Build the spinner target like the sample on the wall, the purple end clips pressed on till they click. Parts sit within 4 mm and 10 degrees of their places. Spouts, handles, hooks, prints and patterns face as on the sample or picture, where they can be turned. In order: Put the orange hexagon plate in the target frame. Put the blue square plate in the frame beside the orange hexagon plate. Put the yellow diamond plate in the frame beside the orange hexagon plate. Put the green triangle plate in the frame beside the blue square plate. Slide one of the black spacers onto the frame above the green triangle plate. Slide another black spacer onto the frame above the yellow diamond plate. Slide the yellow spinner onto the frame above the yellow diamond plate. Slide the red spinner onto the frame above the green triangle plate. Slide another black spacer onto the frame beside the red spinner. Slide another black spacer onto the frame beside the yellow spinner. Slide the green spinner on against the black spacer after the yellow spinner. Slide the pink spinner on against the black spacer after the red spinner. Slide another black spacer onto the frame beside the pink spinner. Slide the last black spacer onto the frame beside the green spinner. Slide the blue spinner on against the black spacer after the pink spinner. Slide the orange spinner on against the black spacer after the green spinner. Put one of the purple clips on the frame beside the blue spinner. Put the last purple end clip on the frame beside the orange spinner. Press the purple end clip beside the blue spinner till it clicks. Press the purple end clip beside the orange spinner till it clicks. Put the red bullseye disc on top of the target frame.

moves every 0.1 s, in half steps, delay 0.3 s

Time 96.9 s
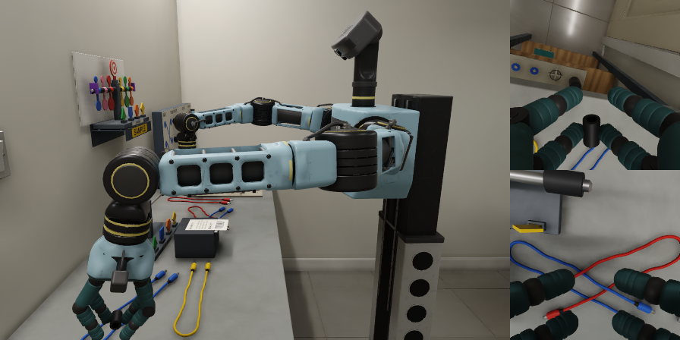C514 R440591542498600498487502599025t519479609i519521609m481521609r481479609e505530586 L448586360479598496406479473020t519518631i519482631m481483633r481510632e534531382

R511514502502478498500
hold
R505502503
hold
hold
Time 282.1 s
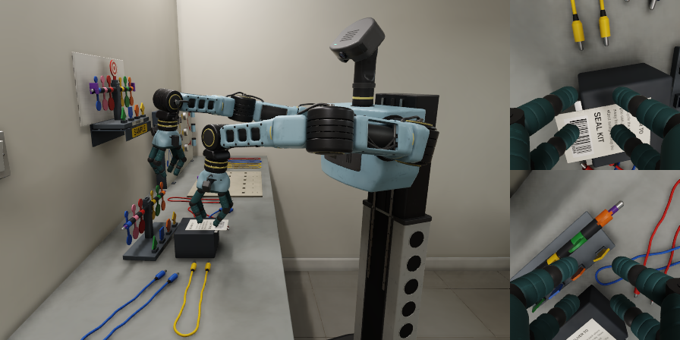C514 R427570527491599506571502571027t519479631i519522631m481521631r481478631e486526584 L466591479486599503402486515027t519522631i519478631m481478631r481522631e533526436

B487448470
B488454473
B491464479
B494477487
B498490494
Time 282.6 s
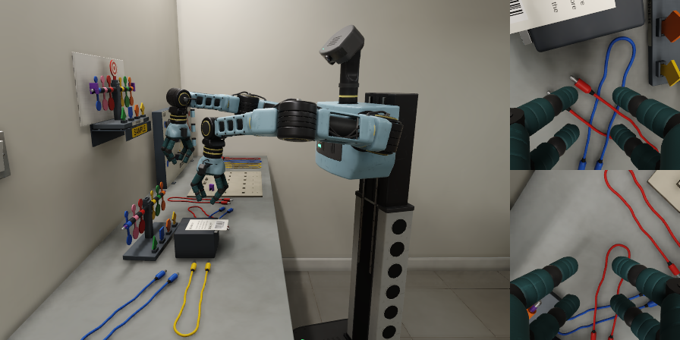C514 R426570577492600505578504562027t519479631i519522631m481521631r481478631e492526624 L459590525486599503404486526027t519522631i519478631m481478631r481522631e521526472

R503498487 B499492495
B500482490
B499468483
B499456476
B498448471
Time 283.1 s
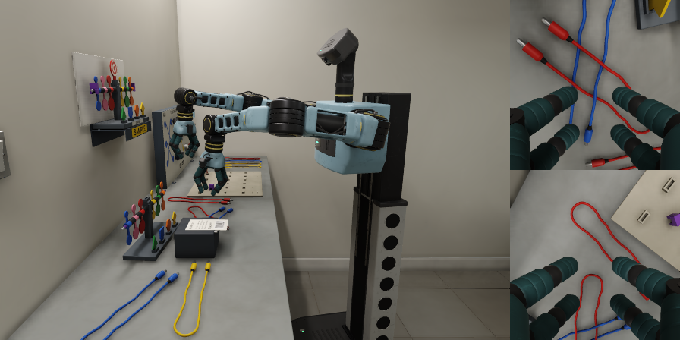C514 R427570591492599506581503559027t519479631i519522631m481521631r481478631e494526636 L458591538487599505405486529027t519522631i519478631m481478631r481522631e518526484

B498444469
B498445470
B499450473
B499458477
B499469482
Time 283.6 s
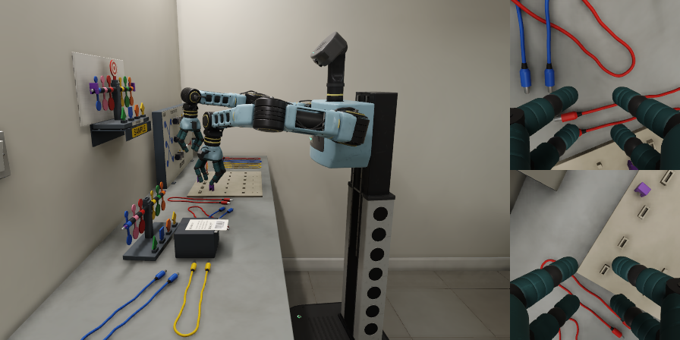C514 R427571635492600506586503551027t519479631i519522631m481521631r481478631e498526673 L453591579487599505409486539027t519522631i519478631m481478631r481522631e506526519

B499482489
hold
hold
hold
hold
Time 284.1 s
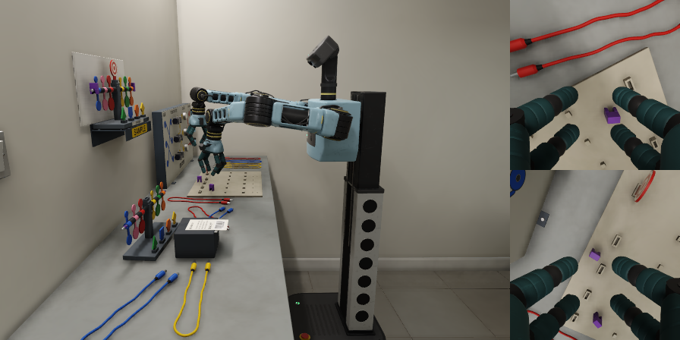C514 R430571664493600506589504545027t519479631i519522631m481521631r481478631e502526692 L451590606488599506412486545027t519522631i519478631m481478631r481522631e501526537

hold
hold
hold
hold
R503508497500504500500 L501506504
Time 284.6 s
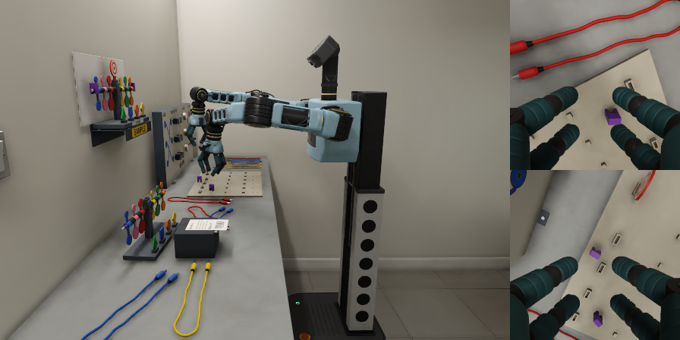C514 R429571662493600507589503545027t519479631i519522631m481521631r481478631e502526692 L451591604488599506412486545027t519522631i519478631m481478631r481522631e501526537

R504520499498510500500 L497514515
R504540501498520498500 L493530534
R504558501495530497500 L488542548
R504572499495536497500 L486552556
R504580499493540497500 L486552556
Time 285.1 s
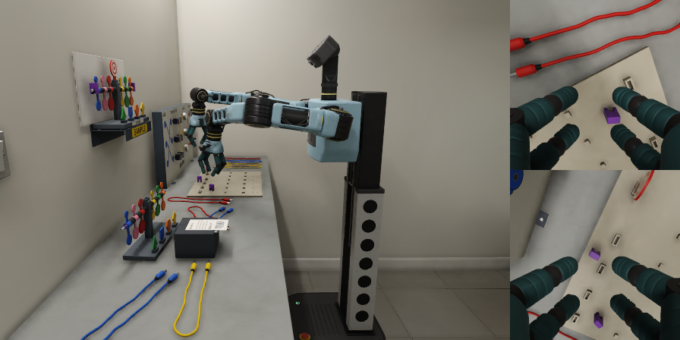C514 R430573662493600507591504542027t519479631i519522631m481521631r481478631e502527692 L451592606488599507412486545027t519522631i519478631m481478631r481522631e501527540

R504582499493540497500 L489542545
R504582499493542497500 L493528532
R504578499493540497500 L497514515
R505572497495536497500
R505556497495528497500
